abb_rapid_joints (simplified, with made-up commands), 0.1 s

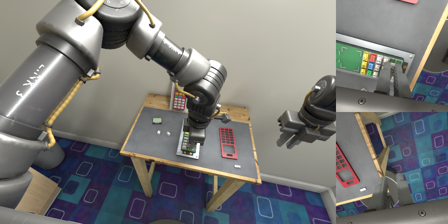R joints 121 45 -123 123 -70 13 -9, 447 -318 111, 0 0 -100, -13 -99 0, 18. L joints 115 -10 -123 101 -49 17 -70, 441 -31 49, 0 0 -100, -100 1 0, 8. Torso joints 608. Base. Camera 128 13 542, 67 11 -73, 17 -99 0
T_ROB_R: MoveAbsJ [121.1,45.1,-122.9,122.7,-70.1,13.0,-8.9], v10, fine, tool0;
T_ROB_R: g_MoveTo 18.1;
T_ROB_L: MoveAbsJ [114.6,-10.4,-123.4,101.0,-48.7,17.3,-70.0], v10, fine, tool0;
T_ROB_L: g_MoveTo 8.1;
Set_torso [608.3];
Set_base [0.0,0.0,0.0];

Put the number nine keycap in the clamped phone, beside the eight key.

T_ROB_L: MoveAbsJ [114.3,-11.0,-123.8,100.5,-48.3,17.1,-72.5], v30, fine, tool0;
T_ROB_L: g_MoveTo 5.5;
Set_base [0.2,0.0,0.0];
